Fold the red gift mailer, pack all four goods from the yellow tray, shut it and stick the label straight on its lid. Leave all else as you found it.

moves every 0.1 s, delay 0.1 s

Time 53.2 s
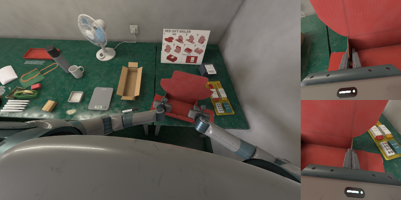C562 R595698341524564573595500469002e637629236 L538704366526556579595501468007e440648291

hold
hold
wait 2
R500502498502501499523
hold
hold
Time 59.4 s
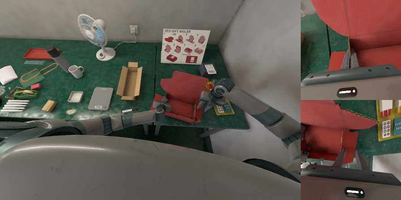C562 R596680329500600500595500468040e649608262 L537704366526556579595500469002e440648291

hold
hold
hold
hold
hold
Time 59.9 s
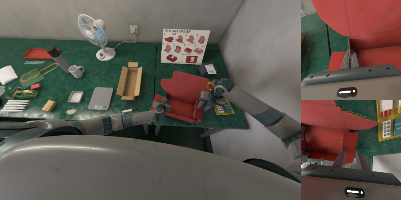C562 R596680329500600500595500468040e649608263 L537704366526556579595500469002e440648291

hold
hold
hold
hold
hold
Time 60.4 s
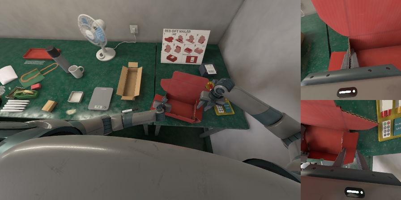C562 R596680329500600500595500468040e649608262 L537704366526556579595500469002e440648291

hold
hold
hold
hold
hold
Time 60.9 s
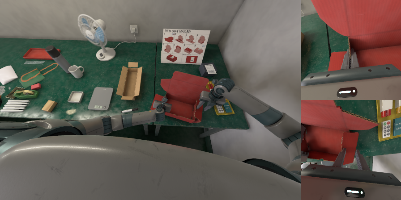C562 R596680329500600500595500468040e649608262 L538704366526556579595500468002e440648291

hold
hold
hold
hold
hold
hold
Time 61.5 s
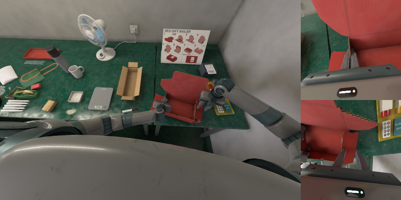C562 R596680329500600500595500468040e649608262 L538704366526556579595500468002e440648291

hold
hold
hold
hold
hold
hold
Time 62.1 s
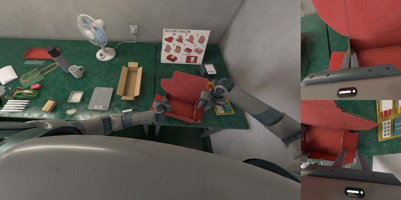C562 R596680329500600500595500468040e649608263 L538704366526556579595500468002e440648291

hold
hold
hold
R493508501501500503500
R488517502502500506540
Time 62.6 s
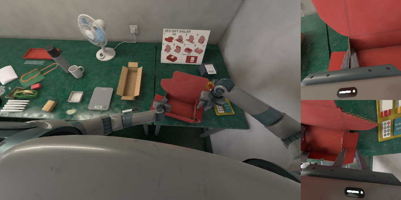C562 R596680329500600500595501468040e649608263 L538704366526556579595500468002e440648291

R485523502504501512540
R485523502505500516540
R487519502507500520520
R488515503507500521500
R488512504508500522500
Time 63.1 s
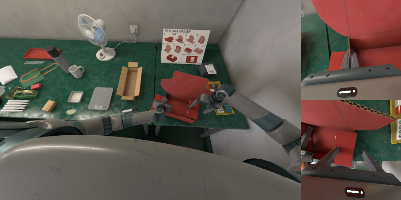C562 R591688330481598506593520469100e649610257 L538704366527556579595500468002e439648291

R488509504507500521500
R491506503506500515500
hold
hold
R499501501500501501500
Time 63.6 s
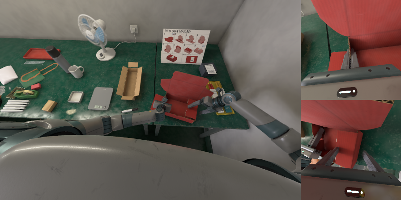C562 R588691331460591514586542471100e651611248 L537704366527556579595500468002e439648291

hold
hold
R499500500500500500500
hold
hold
hold
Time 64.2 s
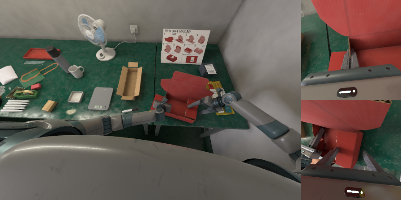C562 R588691332459590514585543471100e651611248 L538704366527556579595500468002e439648291

hold
hold
hold
hold
hold
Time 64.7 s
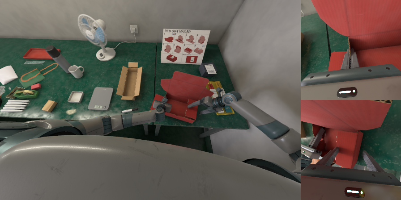C562 R588691331459590514585543471100e651611248 L538704366527556579595500468002e440648291

R498499501
R493498502
R489497505501500499472
R490500507504503494500
R495503509509505489487
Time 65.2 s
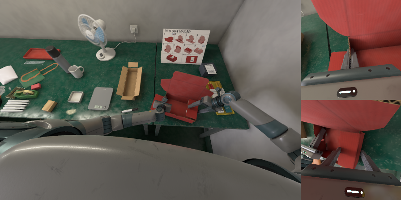C562 R586691332460590514586543471072e650611249 L538704366527556579595500468002e439648291

R499506510512506485500
R501507512514507482500
R502508512514507481500
R503509512515506480500
R504509512515505480500
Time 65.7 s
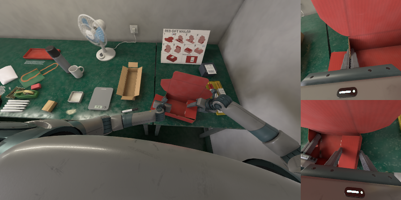C562 R586693336481593531591528469069e647616247 L538704366527556579595500468002e440648291

R504509511515505480495
R505509512515504480500
R505510511516503480493e477525493
R507511511517503481500e477524490
R507513511519502483490e478523485
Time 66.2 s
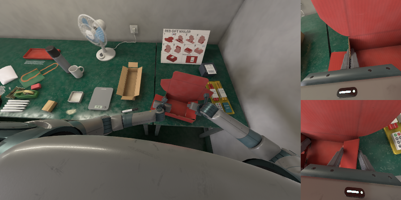C562 R588697341508587549594509468058e639625245 L537704366526556579595500469002e440648291

R511514509519502485500e481520480
R511517509518500489490
R517515506515500492490
R519512504511499495468
R518508502507500497500
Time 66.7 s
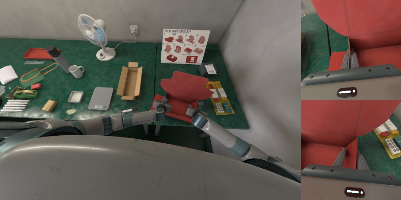C562 R593702344523570567595500467029e633632238 L538704366526556579595500469002e440649291

hold
hold
hold
R504504503500500500497
R504505504501500499500
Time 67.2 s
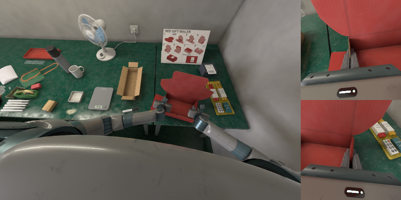C562 R596703343523567571595500468008e633632235 L538704367526556579595500469002e441649292

R504508506505501498500
R504511508511501497500
R504515510515501495500
R504517510517501495500
R503517508512501496505
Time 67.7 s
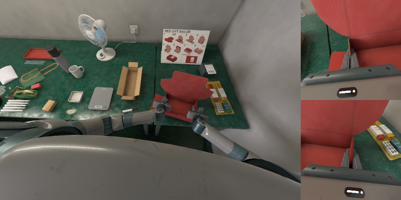C562 R596703345525559576595500468009e631635233 L538704367526556579595500469002e441649293

hold
R503516507
hold
hold
hold
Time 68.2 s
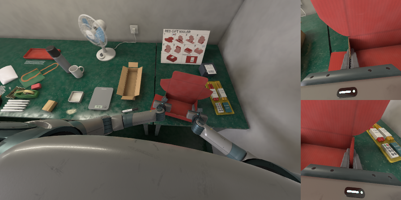C562 R596703346526556579595498470009e629636232 L537704367525556579595500470002e441649292

hold
hold
hold
L497505499508499498514
L498497500
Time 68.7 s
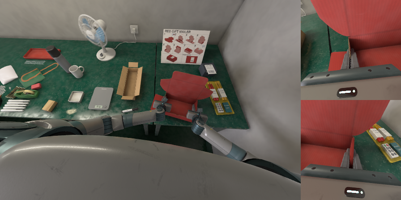C562 R596703346526555579595498470009e629636232 L537704367525556579595500470002e441649292

L497489501
L497482501507499498500
L497475495499500500500
L497469487488501504500
L496467479479502506500e493490520
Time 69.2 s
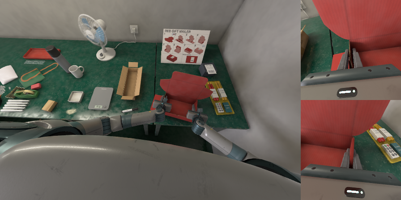C562 R596703346525555579596498471009e629636232 L536698366525555580596500470016e439649291

L495467475474503507540e497487525
L493467473471503506540e498486528
L490467474470503504540
L487470477469504502540
L485473482468505500540
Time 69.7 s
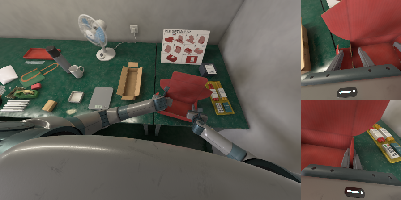C562 R596703346525555579596499471009e629636232 L533686357522580556595496469076e437645299

L483478489468506496537
L482483495468506493500
L481487500469507491500
L480490504469507489500
L480491507470507488500
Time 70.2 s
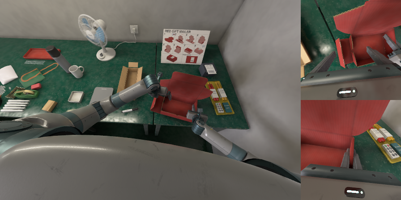C562 R596703346525555579596499471009e630636231 L526679353530594517592477467128e433639308

L481492508471507488500
L486493507479505491500
hold
hold
L500500500
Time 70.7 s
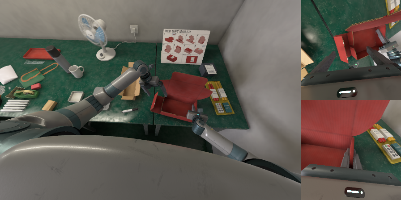C562 R596703346524555580596499472009e630635231 L520676355541590487585457471128e428634314

hold
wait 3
L501501501
hold
hold
hold
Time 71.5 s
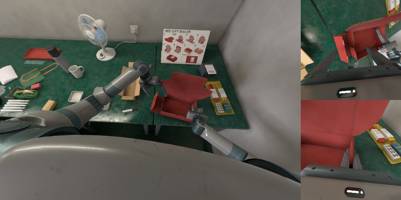C562 R596703346524555580596499472009e630635231 L520676355541590486585456471128e427634314

hold
L504516498500499501500
L507530495501498503500
L509543492501497504500
L510547491501497504500
L510546492501497504500
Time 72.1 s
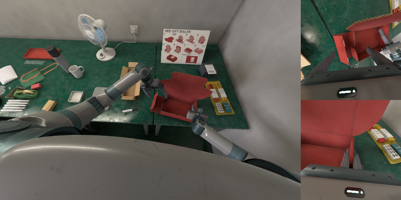C562 R596703346524556580596498472009e630635231 L521683354540591487586458472128e429636312

L509543492501497504500
L507537495
L506530497
L507520498
L507510498501500500500
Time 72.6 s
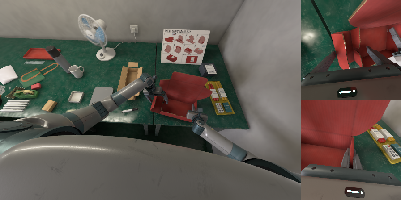C562 R596703346524555580596498472009e630635231 L525699352536593489589462474128e434640307

L507499498
L507491498
L509484497
L512479497
L517477495
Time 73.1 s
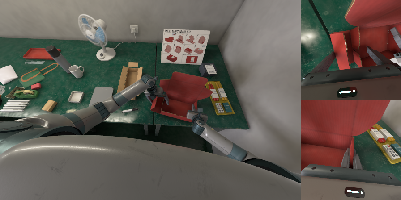C562 R596703346524555580596498472009e630635231 L526699351535593490589463474128e436640307

L522477494
L527479493
L531482492
L533484491499500496500
L531485491498500494500
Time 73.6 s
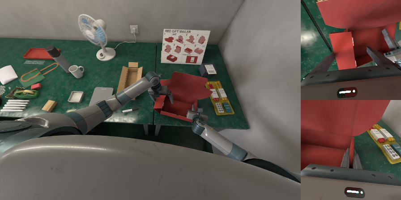C562 R596703346524555580596498472009e630635231 L534691349535593490589463474128e441639309

L522489493498500494500
L513494496
hold
hold
hold
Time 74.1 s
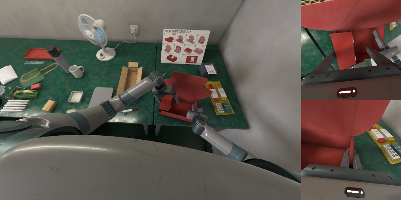C562 R596703346524555580596499472009e630635231 L542687346540591489587458475128e445640309

hold
hold
L498503502
L495506504500500500472
L492509505
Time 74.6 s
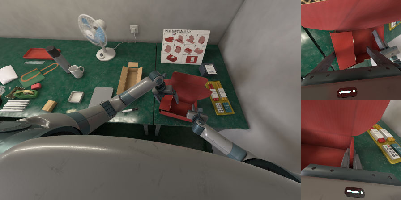C562 R596703346524555580596498472009e630636231 L541687347540591489587458475128e445640309

L491510505501500500460
L494511507506498501472
L500510509513496503493
L503510511518494505500
L505509511521493506500
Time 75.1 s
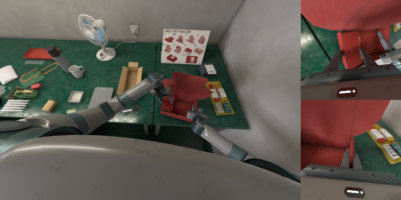C562 R596703346525555580596498471009e630636231 L539691349538592496589462474070e443641307

L505509511523494507500e503507488
L504509511523494508497
L504509512524495508500
L504509513524496508497
L503510513524497507500
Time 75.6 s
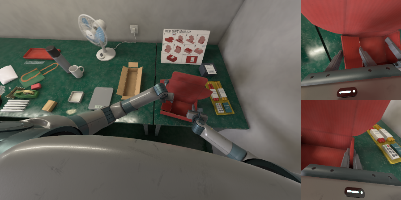C562 R596703346525555579596498471009e629636232 L540695354528592527594480472064e444643303

L502511513524497507493
L501512513525498505500
L500513513525498504490
L497515514524499501500
L495517514521500498485e490507484
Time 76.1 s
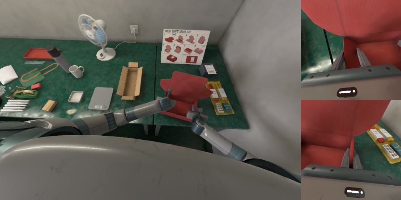C562 R597703347526555579596498470009e629636232 L540699359519580557596498472049e447647296

L490516515516501497500
L489515514512501497490
L488510513507500498473
hold
L497505507
